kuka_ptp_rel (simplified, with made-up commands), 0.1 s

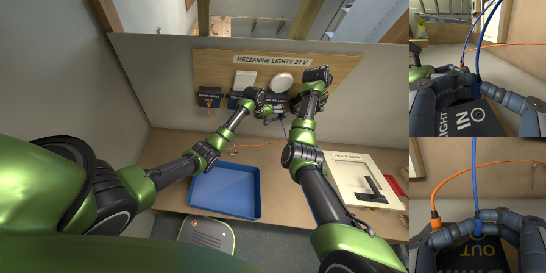R joints 3 55 63 -37 -99 -121, 756 -321 353, 4 1 -100, -28 96 0, 4, tips 0 -11 126, 12 10 130, -12 10 130. L joints -25 44 71 20 -92 -49, 693 -217 359, 24 -91 -34, 1 35 -94, 4, tips 0 11 126, 12 -10 129, -12 -10 130. Torso joints 686. Base. Camera 101 20 884, 56 17 -81, 29 -96 0

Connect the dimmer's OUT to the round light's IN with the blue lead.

R: GRIP(0.0)
L: GRIP(0.0)
